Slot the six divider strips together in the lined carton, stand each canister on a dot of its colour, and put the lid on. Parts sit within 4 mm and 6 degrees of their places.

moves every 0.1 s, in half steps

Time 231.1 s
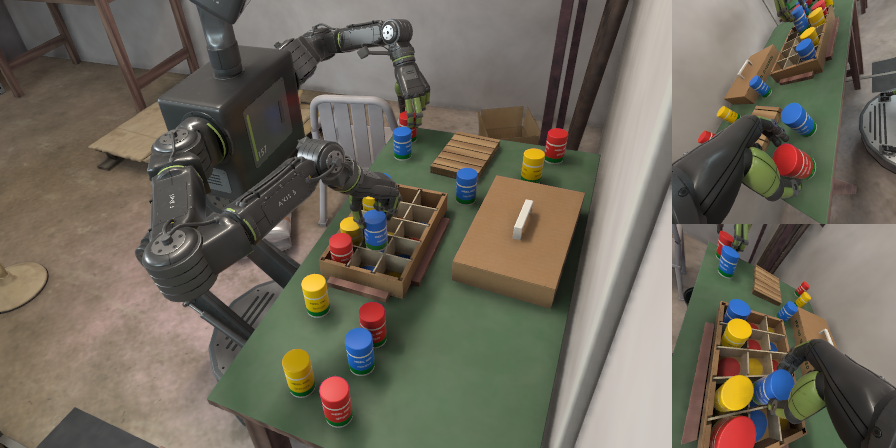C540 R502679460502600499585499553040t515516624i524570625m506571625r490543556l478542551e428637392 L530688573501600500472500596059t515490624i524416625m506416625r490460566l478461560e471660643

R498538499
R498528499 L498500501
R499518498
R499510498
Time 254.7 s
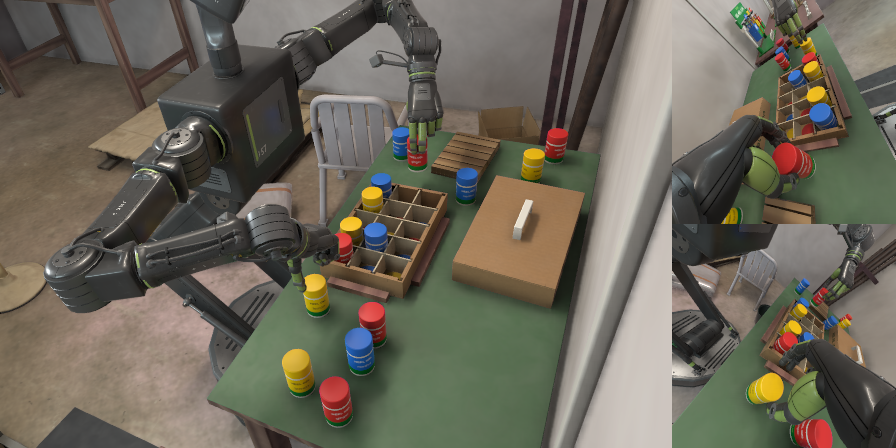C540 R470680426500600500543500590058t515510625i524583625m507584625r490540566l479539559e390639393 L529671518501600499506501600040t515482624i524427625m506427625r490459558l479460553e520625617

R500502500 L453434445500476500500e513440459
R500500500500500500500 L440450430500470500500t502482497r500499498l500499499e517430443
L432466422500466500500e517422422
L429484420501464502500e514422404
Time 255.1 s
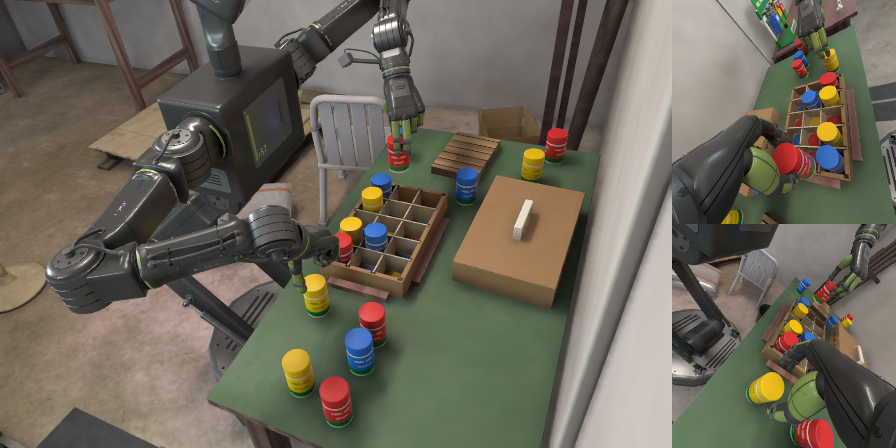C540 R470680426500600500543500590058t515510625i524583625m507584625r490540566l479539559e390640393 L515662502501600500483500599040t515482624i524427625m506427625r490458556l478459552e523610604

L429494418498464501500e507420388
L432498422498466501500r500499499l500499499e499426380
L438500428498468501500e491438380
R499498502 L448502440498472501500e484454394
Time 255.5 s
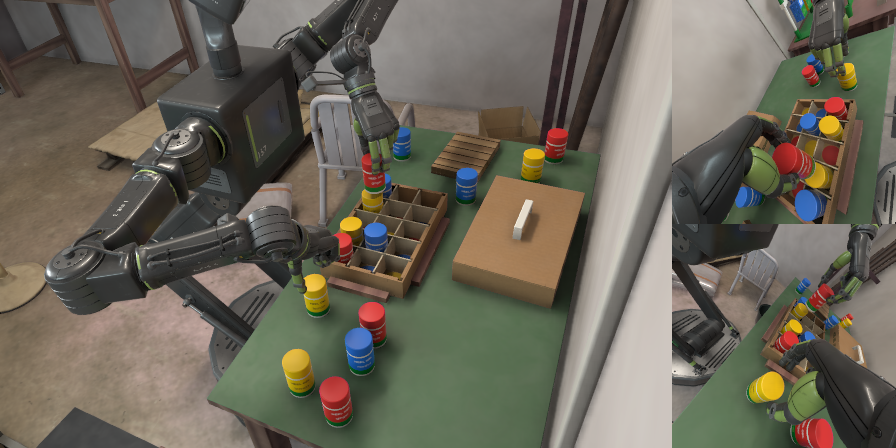C540 R470680426500600500543500590058t515510625i524583625m507584625r490540566l479539559e390640393 L501663485502600500460500592040t515482624i524427625m506427625r490457556l478458551e523594578

L455504452498476501500e480466410
L467506466498482501500e482478430
L479508479498488501500e488488451
L491508490
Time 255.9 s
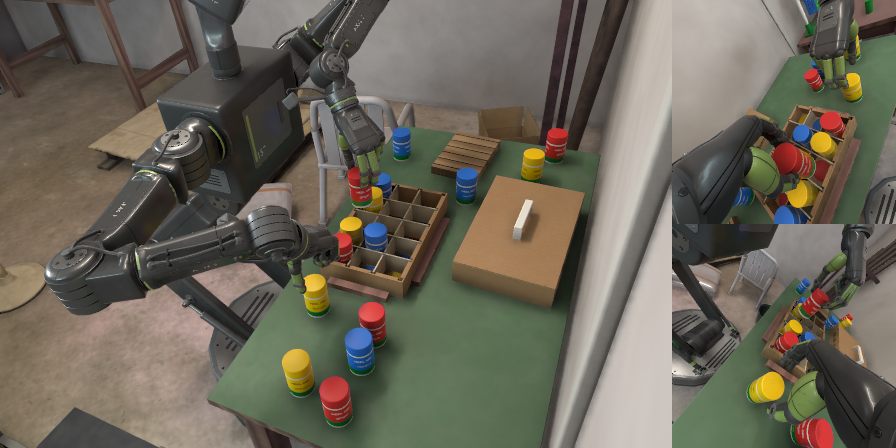C540 R470680426500600500543500590058t515510625i524583625m507584625r490540566l479539559e390640393 L495665478501600500449501586040t515482625i524427625m506427625r490457555l478458551e519588562

L496508499
L499506502
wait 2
L499498502
hold
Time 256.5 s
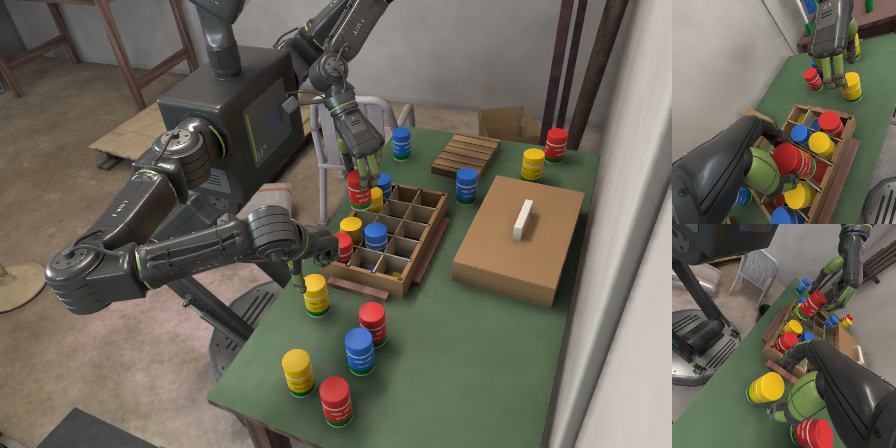C540 R470680426500600500543500590058t515510625i524583625m507584625r490540566l479539559e390640393 L494666478501600499449501586040t515482625i524427625m506427625r490457555l478458551e520589560

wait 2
L501498502500498500500
R499496504
R500496506
Lt503482496
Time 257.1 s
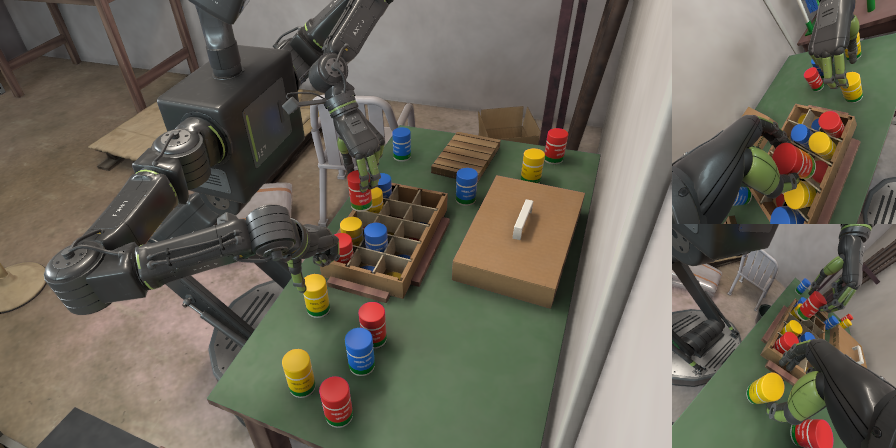C540 R470680426500600500543500590058t515510625i524583625m507584625r490540566l479539559e390639393 L495666478501600500448501586040t515482625i524427625m506427625r490457555l478458551e520589560

hold
R501498502
R501500502
R501510502 L499500502501502502500
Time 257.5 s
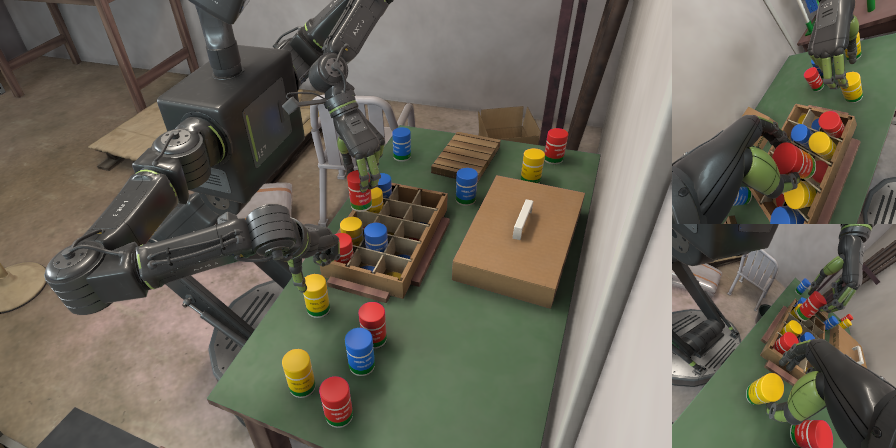C540 R470680426500600500543500590058t515510625i524583625m507584625r490540566l479539559e390640392 L495666478501600500448501586040t516482624i524426625m506427625r490457555l478458551e520589560

R501520502 L499506502499502502500
R501528502 L501522502
R499530502 L501536502
R499522502 L499546502
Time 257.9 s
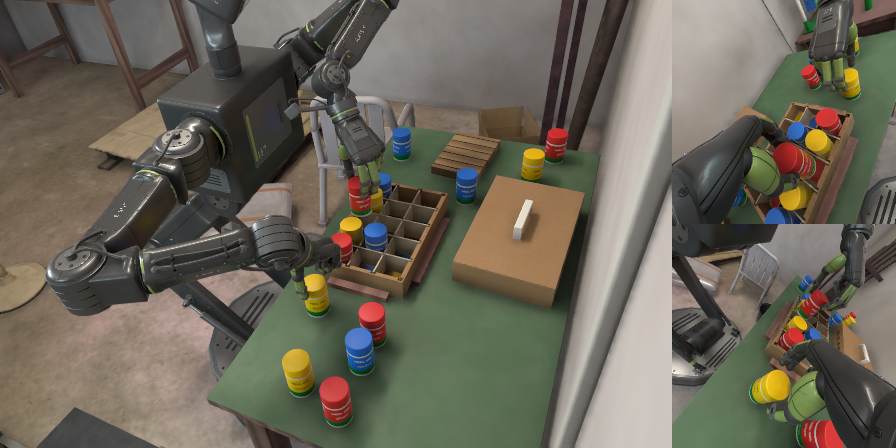C540 R470686427500600500543500590058t515510625i524583625m507584625r490540566l479539559e390640393 L494671478500600499449501586040t516482624i524426625m506427625r490457555l478458551e522592558

R499514502 L499550502e511522472
R501506502 L499550502
R501500502 L501544502500500500500
L501538504
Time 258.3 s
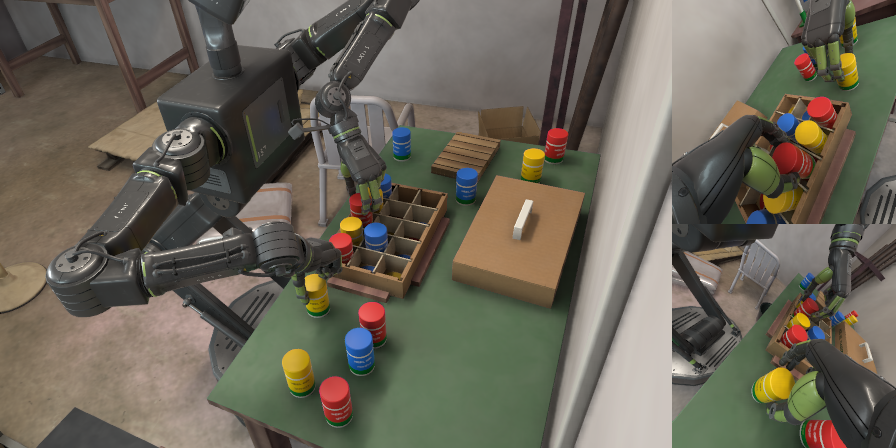C540 R470688426500600500543500590058t515510625i524583625m507584625r490540566l479539559e390641393 L494682477500600499449500586040t516482624i524426625m506427625r490457555l478458551e525597552

L499528502t500482497
L499516502
L501508502
hold
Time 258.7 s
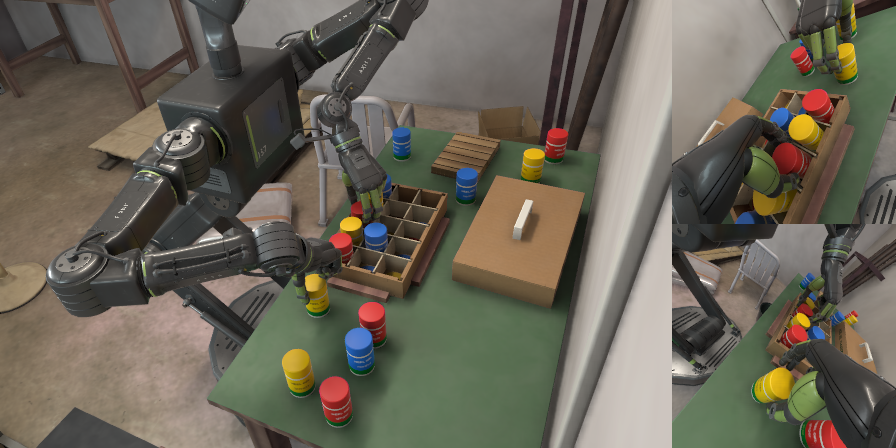C540 R471688426500600500543500590058t515510625i524583625m507584625r490540566l479539559e390641393 L494687477499600499449500586040t515482625i524426625m506427625r490457555l478458551e526601550

hold
L499498502
hold
Rt500505500i500495500m500495500 Lt502487498i499507499m500506499
Lt501495500i500502500m500502500
Ri500495500m500495500 Lt500501500i500499500m500499500
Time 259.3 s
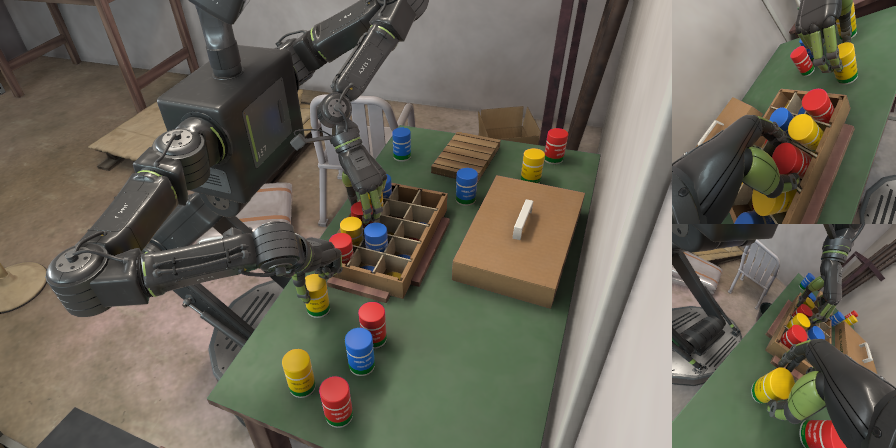C540 R471688426500600500543500590051t515514625i524579625m506580626r490540566l479539559e390641393 L494687477500600499449501586042t515482625i524426626m506426626r490457555l478458551e526601550

Rt500504500i500495500m500495500 Lt500503500i500497500m500497500
Rt500504500i500495500m500495500 Lt500505500i500495500m500495500
Rt500504500i500495500m500495500 Lt500507500i500492500m500492500r500500503l500502504
Rt500499500i500495500m500495500 Lt500504500i500495500m500494500r500501504l500501503
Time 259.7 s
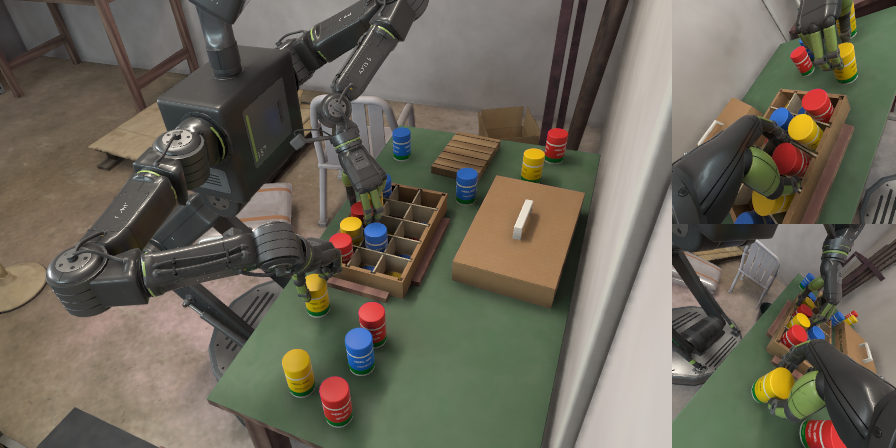C540 R470688426500600500543500590044t515516625i524575626m506575626r490540566l479539559e390641393 L494687477500600499449501586051t515487625i524421626m506421626r490457556l478459551e526601550

Ri500499500m500498500 Lm500497500r500502507l501502506
Rt500507499i499497499m500497499 Lr500501504
Rt501516498i499496499m500496498r500500497l500500498 Ll500500503
R499496502t501521496i499492498m500493497 Lr500500502l500500502
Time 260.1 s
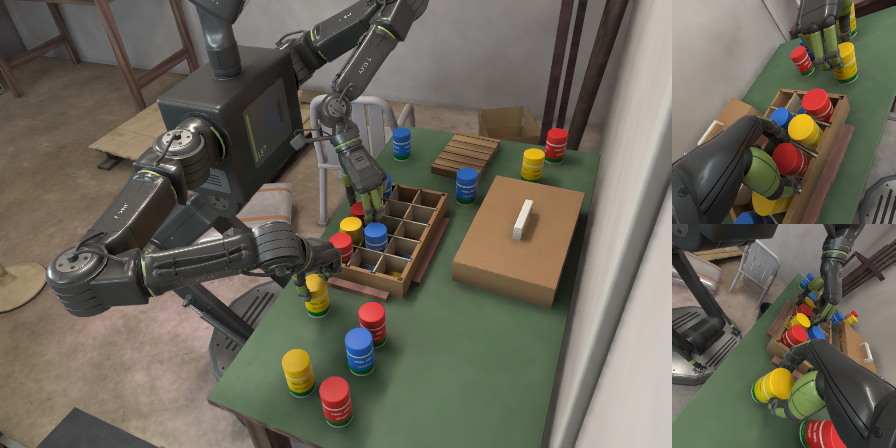C540 R471688426500600500543500590042t515517624i524574625m506573625r490540565l479539559e390641393 L494687477500600499449501586056t515489625i524418625m506418625r490459562l478460557e526601550

R499486502t501518497r500500497l501500497 L501488502l500500502
R499474502t501518497i499490499m500491498r500500497 L501476504r500500502l501501502
R501458504r500500497l501501498 L501460504r500500502e484468517
R505444509500504500500r500500497l500500498 L508450506
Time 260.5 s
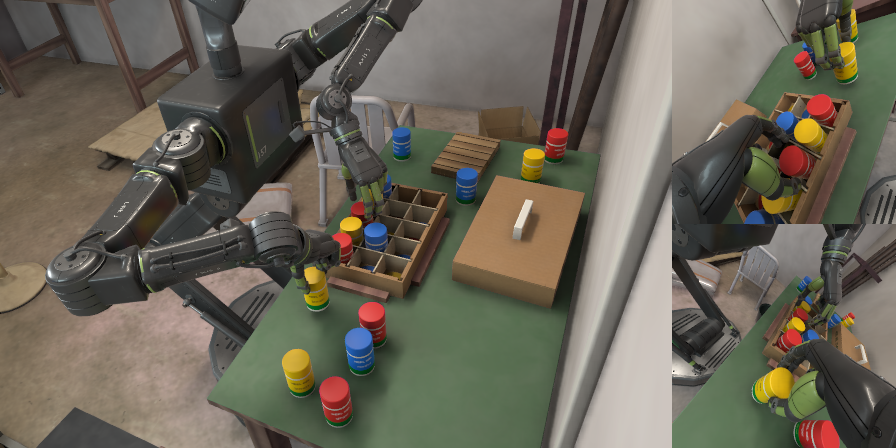C540 R471682427500600500543500590040t515518625i524573626m507573625r490540561l479540555e390640393 L495681478500600499449501586056t515489625i524418625m506418625r490459565l479461559e525598553

R511430518500508500500r500500497l500500498 L534460517500504500500r500500502
R521424529500512500500 L565474529500506500500r500501501
R536428546498520501500t501518496r500501497l500501498 L585486536500508500500
R549438561500528500500 L592490538500510500500
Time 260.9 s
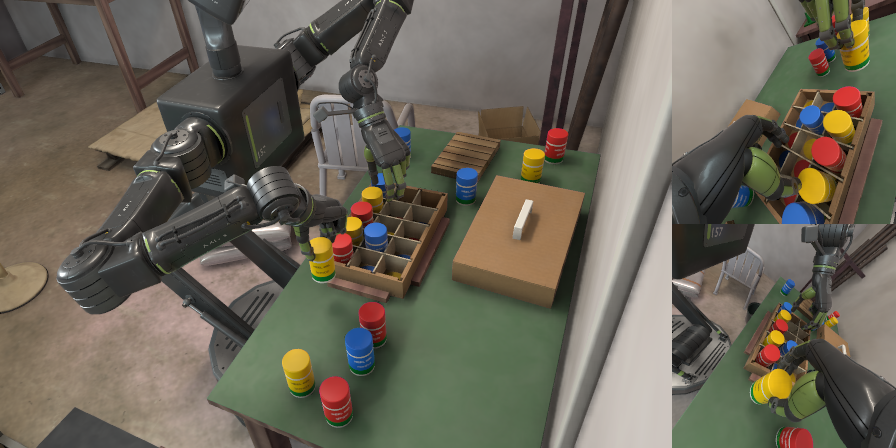C540 R477667434500600500554500584040t515518625i524573626m507573625r490540558l479540553e396638391 L510676483500600499454500589056t515489625i524418625m506418625r490460566l479461559e526597569

R555456568500532500500e560478493 L593494540500510500500e504518580
R555472569500534500500i499491498r499501499l500501498 L590496539500508500500e499518571
R554484572500536500500 L590498539499508498500e499524563
R556492573500536500500 L593500540499510498500e501528556
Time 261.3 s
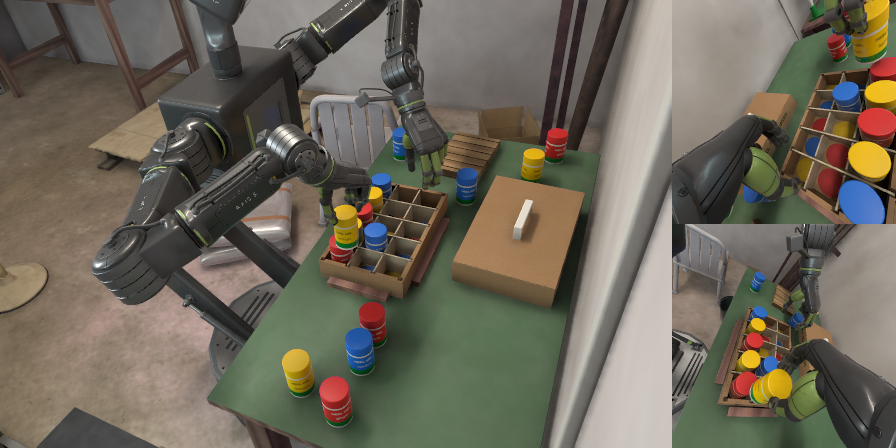C540 R489662449499600499574501567040t515518624i524573626m507573625r490541557l478542551e412634390 L530676491500600499459501591056t515489625i524418625m506418625r490460566l479461559e527602585

R557496575502536499500r500502499 L593500540500510500500
R556498573501536498500 L591502541499510498500
R550500567499532498500 L581504535501508498500
R544500558499530498500 L566502529501506498500
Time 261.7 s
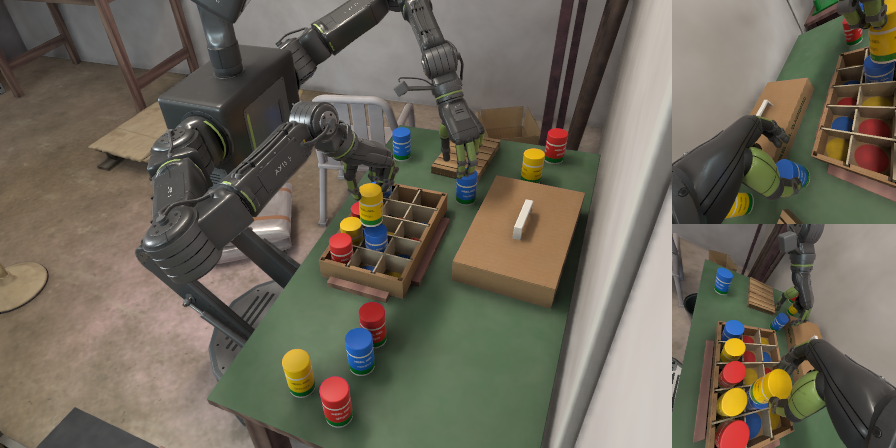C540 R502662464500600499588501547040t515518624i524573626m507573625r490543556l478542551e431628393 L550677499500600499465500594056t515489625i524418625m506418625r490460566l479461559e528609594

R537502548502526499500 L548506522499506498500
R529502537502520499500 L532510516
R518506526500514500500e537486519 L516510506
R509510516500508500500 L502508501
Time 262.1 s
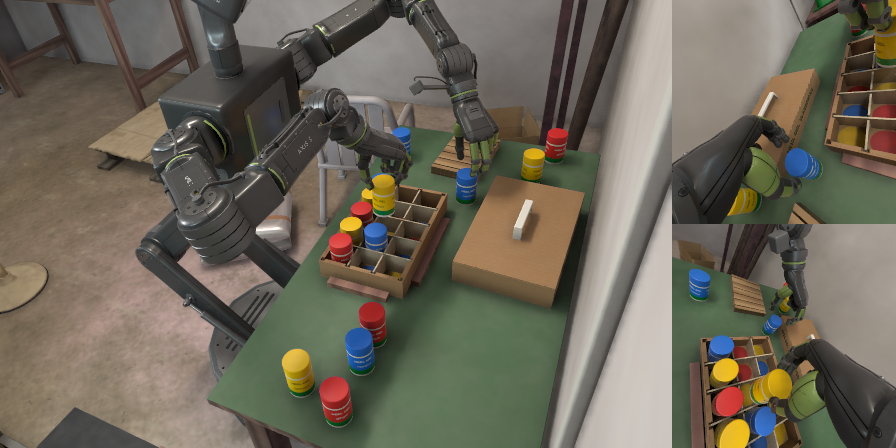C540 R508664472499600500594501535040t515518624i524573626m507573625r490543556l478542551e443625398 L556679502500600499467501594056t515489625i524418625m506418625r490460566l479461559e529614596

R504508507 L498504499502502499500
R501506502 L496502499
R498502499
R496500499 L498498501
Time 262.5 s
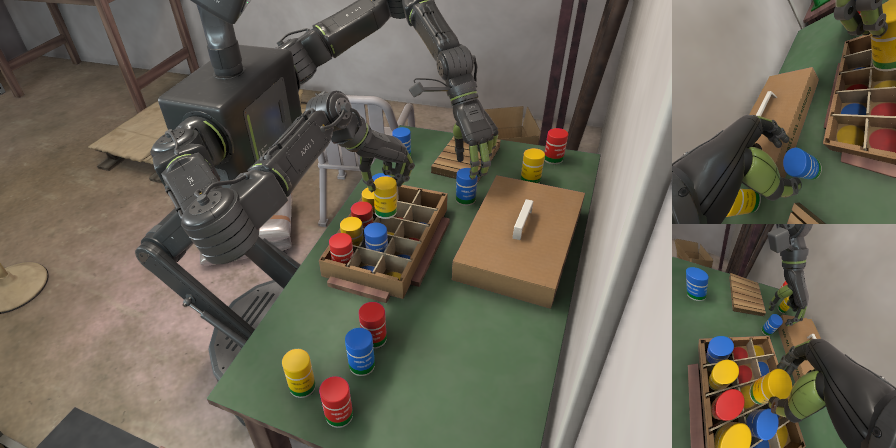C540 R508666472499600500594500534040t515518624i524573626m507573625r490543556l478542551e445625399 L556680501500600500468500595056t515489625i524418625m506418625r490460566l479461559e529614596

hold
R498498501
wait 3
Rt502518497
hold
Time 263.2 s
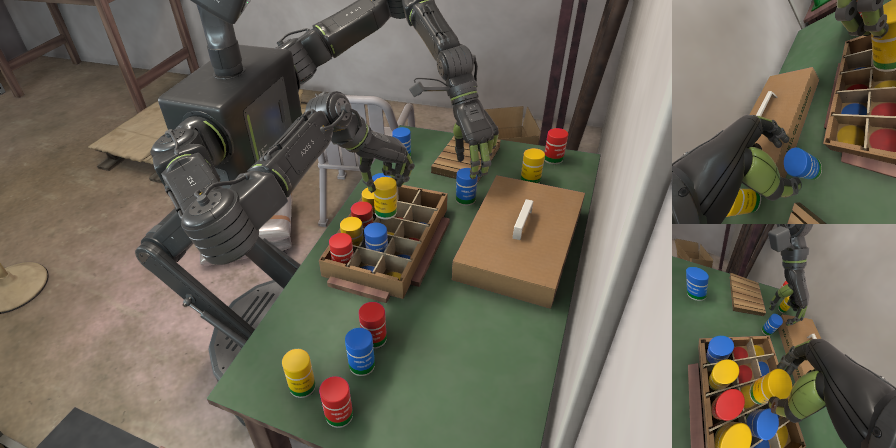C540 R508666472499600500594500534040t515518624i524573626m507573625r490543556l478542551e445625399 L556680502500600500468500595056t515489625i524418625m506418625r490460566l479461559e529614596

R496496499 L496498499
hold
hold
hold
R496500499499502496500 L498508499t500501500i500498500m500498500
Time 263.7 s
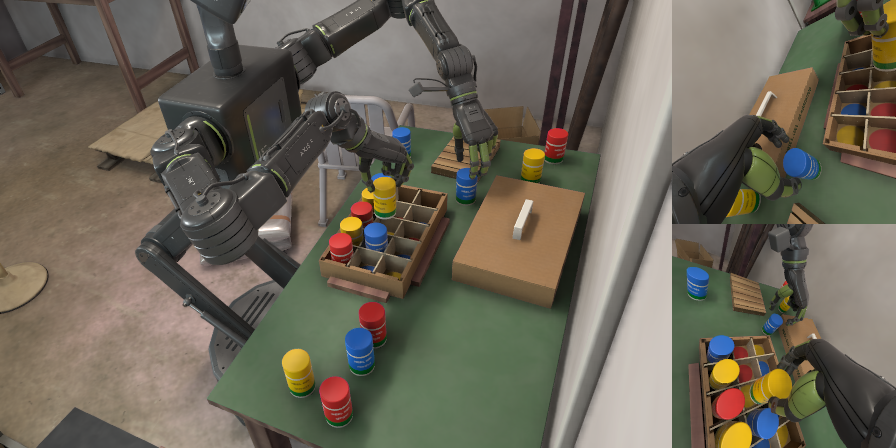C540 R508666472499600500594500534040t515518625i524573626m507573625r490543556l478542551e444625399 L556680501500600500468500595056t515489625i524418625m506418625r490460566l479461559e529614596

R495506497498502494500 L496520499e503500495
R496520499 L496526499
R498532499 L498526499e506516498
R498542501 L498522501e507524502
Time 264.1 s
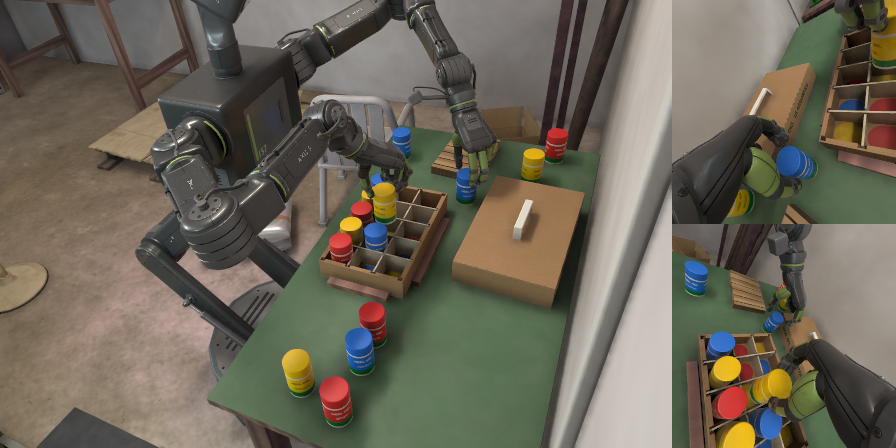C540 R507671472502600499594498533040t515518625i524573626m507573625r490543556l478542551e444628398 L555685501500600500468500595058t515490625i524416625m506416625r490460566l479461559e530616595

R498546501 L498512501e505518503
R498544501 L498504501
R498540499
R498534499 L498498501
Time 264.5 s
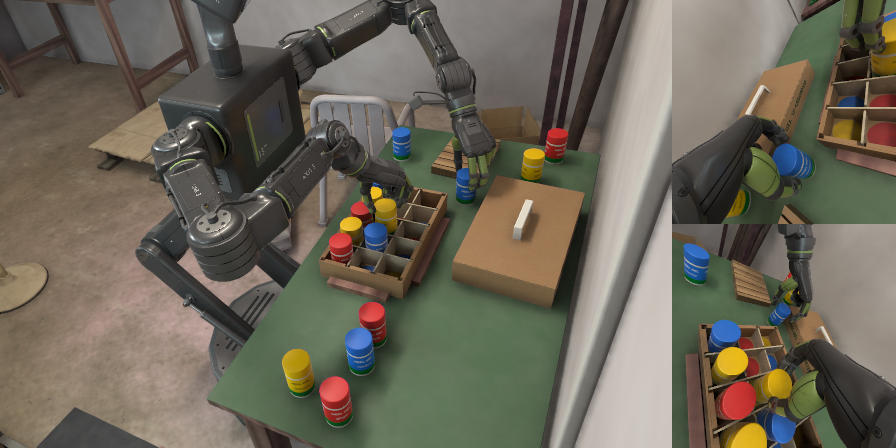C540 R508680472502600500594498533040t515518625i524573626m507573625r490543556l478542551e444633397 L555687501500600500468500595058t515490625i524416625m506416625r490460566l479461559e531618595

R498524501
R498514501
R498508501
R498502501
